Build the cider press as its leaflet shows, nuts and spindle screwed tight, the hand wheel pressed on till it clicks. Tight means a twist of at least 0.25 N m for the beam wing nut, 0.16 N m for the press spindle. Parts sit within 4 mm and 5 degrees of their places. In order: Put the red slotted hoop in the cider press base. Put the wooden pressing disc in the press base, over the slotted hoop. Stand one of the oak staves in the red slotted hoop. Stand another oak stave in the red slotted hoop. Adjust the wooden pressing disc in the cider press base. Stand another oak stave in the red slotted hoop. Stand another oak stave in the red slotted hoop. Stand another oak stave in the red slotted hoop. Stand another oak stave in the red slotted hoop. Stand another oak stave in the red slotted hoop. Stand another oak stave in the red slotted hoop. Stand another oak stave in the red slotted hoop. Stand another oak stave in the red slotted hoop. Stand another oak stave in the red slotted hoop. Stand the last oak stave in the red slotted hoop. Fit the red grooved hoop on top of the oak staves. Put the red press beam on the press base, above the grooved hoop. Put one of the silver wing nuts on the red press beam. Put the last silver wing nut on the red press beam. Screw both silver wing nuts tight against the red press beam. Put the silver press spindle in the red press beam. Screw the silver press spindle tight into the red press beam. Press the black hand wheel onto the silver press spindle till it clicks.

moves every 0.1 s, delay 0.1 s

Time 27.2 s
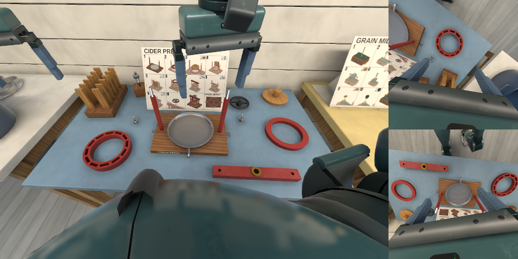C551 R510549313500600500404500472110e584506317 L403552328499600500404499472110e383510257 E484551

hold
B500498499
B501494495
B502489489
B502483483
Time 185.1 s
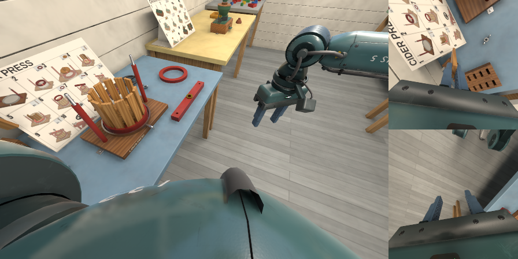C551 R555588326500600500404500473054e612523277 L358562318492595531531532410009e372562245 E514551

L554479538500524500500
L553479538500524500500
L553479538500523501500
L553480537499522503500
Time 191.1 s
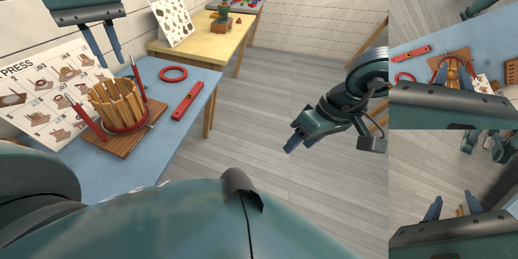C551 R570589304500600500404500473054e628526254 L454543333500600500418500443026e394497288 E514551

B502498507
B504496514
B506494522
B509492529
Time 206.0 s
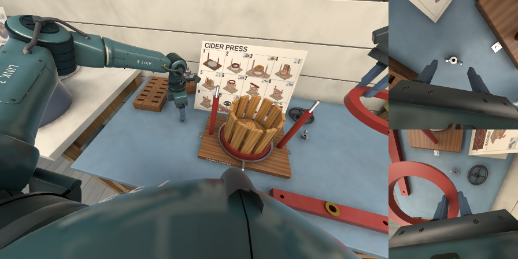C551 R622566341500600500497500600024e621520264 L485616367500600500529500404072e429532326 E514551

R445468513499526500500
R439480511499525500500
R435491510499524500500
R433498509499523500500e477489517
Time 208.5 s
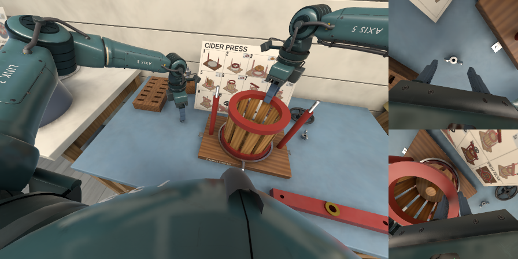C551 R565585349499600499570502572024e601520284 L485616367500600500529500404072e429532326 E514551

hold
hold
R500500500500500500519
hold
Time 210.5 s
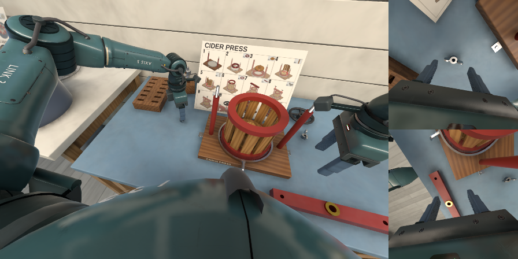C551 R584589292499600500539500592066e633527235 L485616367500600500529500404072e429532327 E514551

R534538462500491500500
R528544468499493500500
R518540481499496499500
R508531492
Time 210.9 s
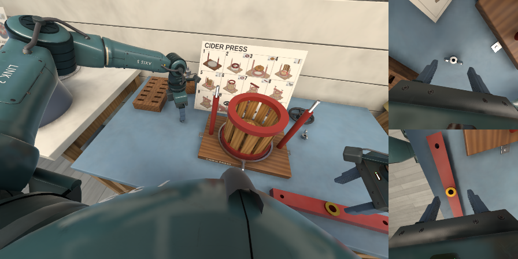C551 R598606275499600500526500597066e634541209 L485616367500600501529500404072e429532327 E514551

R503517498
R501507500
hold
hold
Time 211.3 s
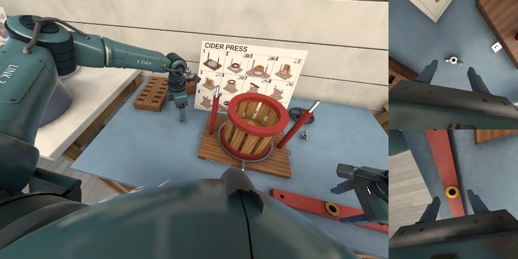C551 R601615273500600500525500597066e634542208 L485616367500600501529500404072e429532327 E514551

hold
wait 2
R499515499
R499528498500499500500
R500530498
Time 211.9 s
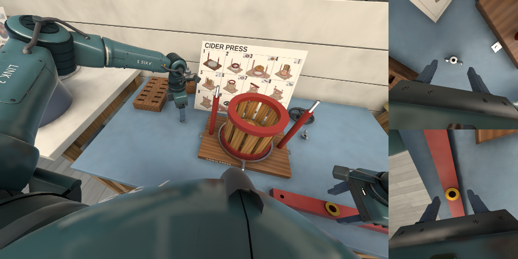C551 R600619273500600500525500597066e634542209 L485616367500600501529500404072e429532327 E514551

R501524500
R501514500
R500504500
hold
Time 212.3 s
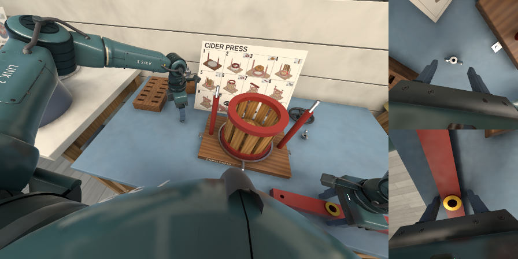C551 R600628273500600500524500597066e635542213 L485616367500600501529500404072e429532326 E514551

R500499500500500499460
R500500500500500499460
R500500500500500500460
R500500500500500500460
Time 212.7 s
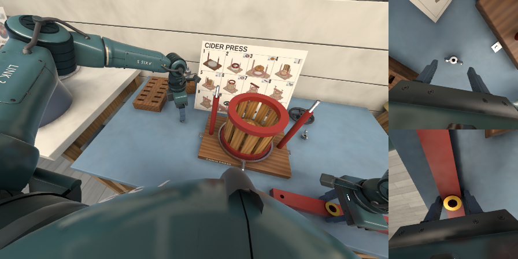C551 R600627273501600500524500597047e635542213 L485616367500600501529500404072e429532326 E514551

R500500500500500500460
R500500501500500500490
R500500501500500500490
R500500501500500500490
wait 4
R497484504
R492467508
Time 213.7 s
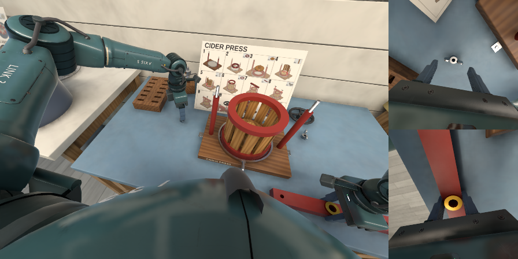C551 R600627273500600500524500597040e635542213 L485616367500600501529500404072e429532327 E514551

R481453517501500500500
R472446525
R468445530
R467446530
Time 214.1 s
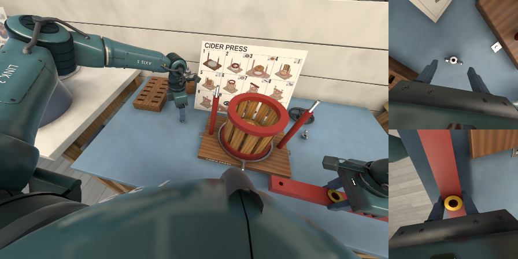C551 R593611279501600500525500597040e635539219 L485616367500600501529500404072e428532327 E514551

R468447529
R468446529
R468447528501499501500
R467447529
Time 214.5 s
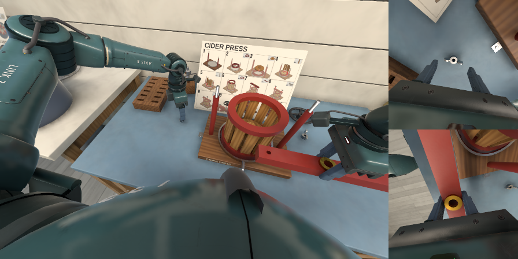C551 R580589291501600499525500597040e633529239 L485616367500600500529500404072e429532326 E514551

R467449531
R468453534
R469460540
R470468547
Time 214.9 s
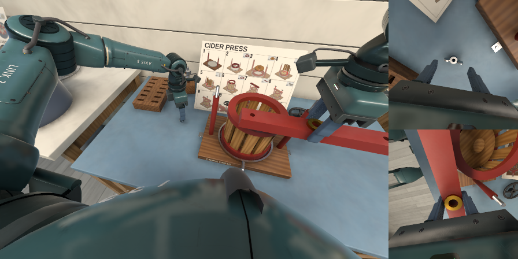C551 R566568305501600500524500597040e624517257 L485616367500600500529500404072e429532326 E514551

R472480553
R475491554
R483500543e470497528
R490504529
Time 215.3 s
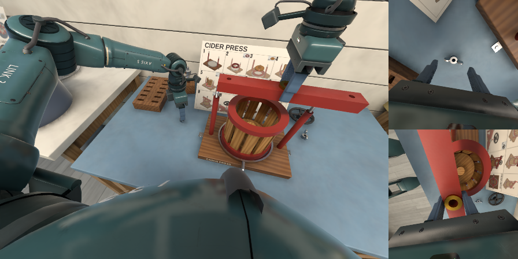C551 R553559327501600499524500597040e608512275 L485616367500600500529500404072e429532326 E514551

R497503514
R500500505
hold
hold
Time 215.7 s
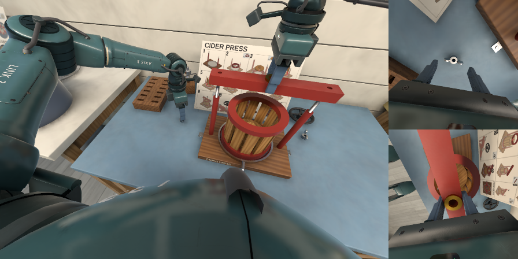C551 R550561335501600500524500597040e602512280 L485616367500600500529500404072e429532326 E514551

R500498500
hold
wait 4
R500496498
hold
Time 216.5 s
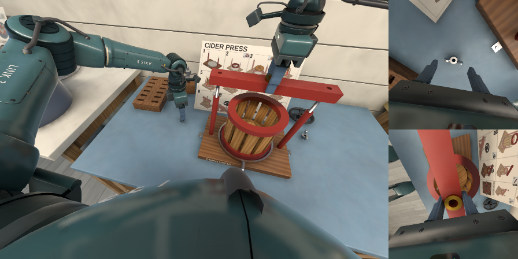C551 R550562335501600500524499597040e602512280 L485616367500600500529500404072e429532326 E514551

hold
hold
R500502500
R500508500499500499500
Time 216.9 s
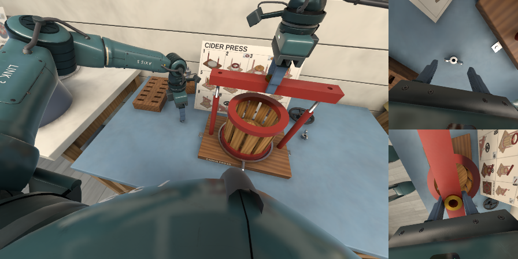C551 R551562335501600500524499597040e603512280 L485616367500600500529500404072e429532326 E514551

R500510500
R500508500
hold
R500499499
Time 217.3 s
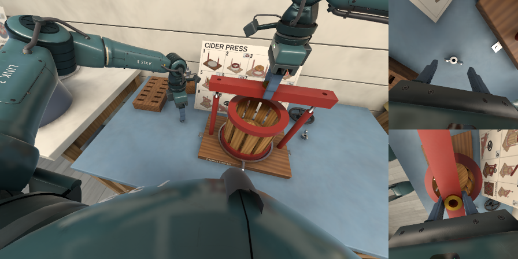C551 R551567335502600499524500597040e603514281 L485616367500600500529500404072e429532326 E514551

R499497500
hold
R500498500 L500502500
R500505499 L500512500
R500513499 L500522499
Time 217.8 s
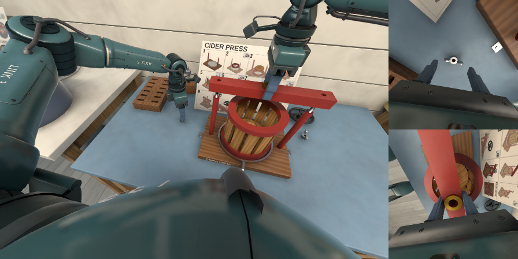C551 R551567335502600500524500597040e603514281 L485617368500600501529500404072e429533326 E514551

R500516500 L500525499
R500513500 L499521500
R500507500 L499511500
L500503500
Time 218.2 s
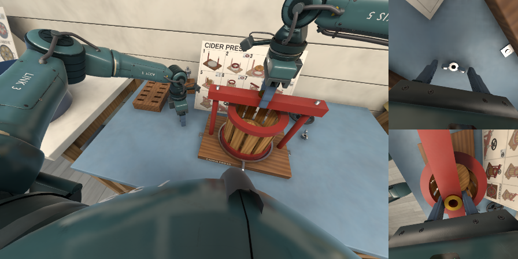C551 R551574335502600499524500597040e604518282 L485627367500600500529500404072e430538327 E514551

hold
L500500500500500500460
L500500500500500500460
L500500500500500500460
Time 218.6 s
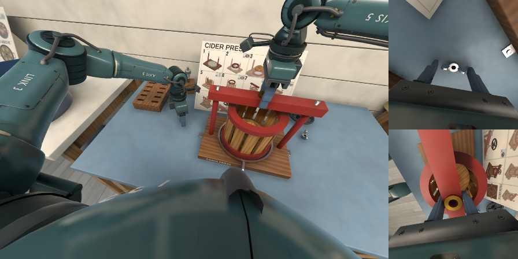C551 R551574335502600499524500597040e604518282 L485627367500600500529500404065e431538327 E514551

L500500500500500500460
L500500500500500500460
L500500500500500500490
L500500500500500500490
L500500500500500500490
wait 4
R500501500500501500518 L502484499500497500500
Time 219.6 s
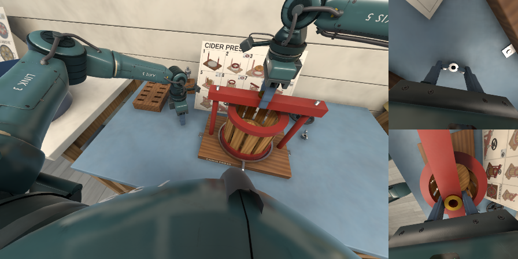C551 R551574335502600499524500597040e604518282 L485627367500600500529500404053e431538327 E514551

R500500500 L504467498500492500500
L511456497500483500500
R500498499 L517454495499474500500e507472498
R500484499 L520453493499470500500
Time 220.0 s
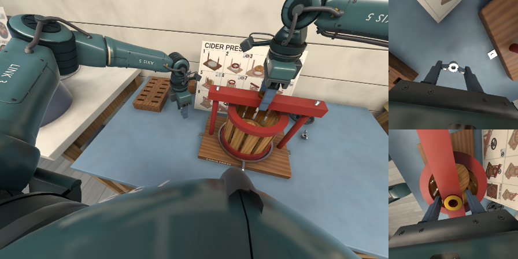C551 R551574335502600500525500597058e604518282 L488613366501600501546500411053e430532327 E514551

R502469501 L520453493499468500500
R512464512 L520453493499468500500
R526470524500501500514 L520453493500469500500
R539488531500503501500 L520453493500469500500
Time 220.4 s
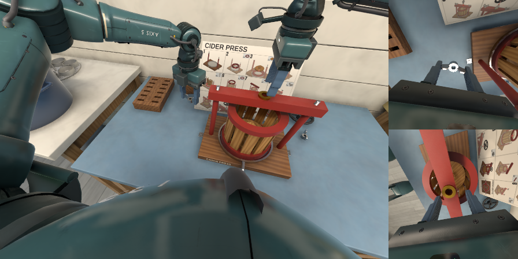C551 R555562339502600500525500597059e603514281 L497592364501600500582500443053e434520325 E514551

R547506532500504501500 L520453493499468500500
R551522526500504500500e505512502 L520454493499468500500
R550532517500503499500 L520457491499469500500
R547540506501503500500 L520460487500468500500
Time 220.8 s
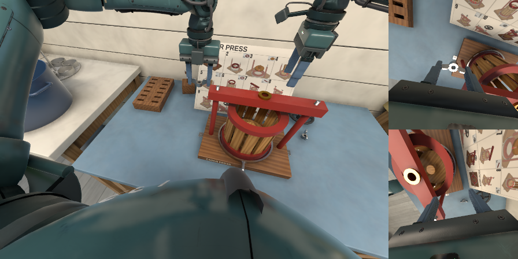C551 R574566351501600499530501595072e603517282 L506572360501600500599499487053e440510322 E514551

R544546498501504500500 L520466483500468500500e516476488
R542549493501504500500 L520476474499469500500e513477487
R539549491500503500500 L518486468499470500500
R539548490500503500500 L514498471499477500500
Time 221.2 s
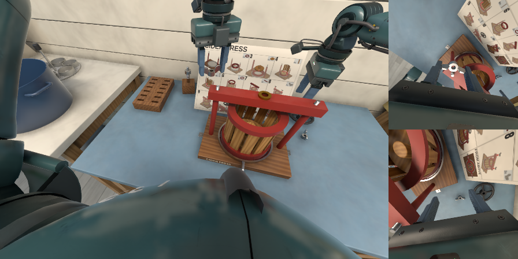C551 R593586350500600500535500594072e611526278 L514559351501600500594499533053e447500318 E514551

R539548490501503500500 L509505479500485500500
R539548490501504500500 L504505489500492500500
R537546490 L501501496
R529536492500502499500
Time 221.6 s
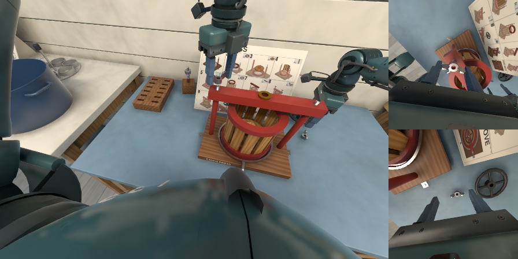C551 R610607346500600500539500592072e618536272 L518560343501600501586499552053e449496315 E514551

R520525495500502499500 L500500500
R511512497
R504504499
R501501500 L500500500
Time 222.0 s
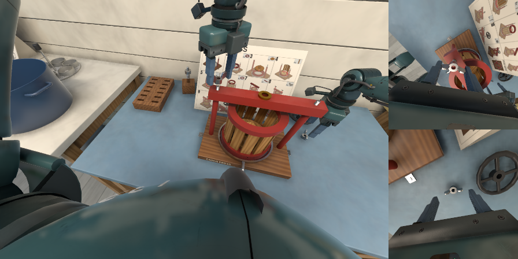C551 R618616343500600500541500591072e620542270 L518560343501600500586499551053e449496315 E514551

hold
hold
hold
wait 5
R500500501 L501505501
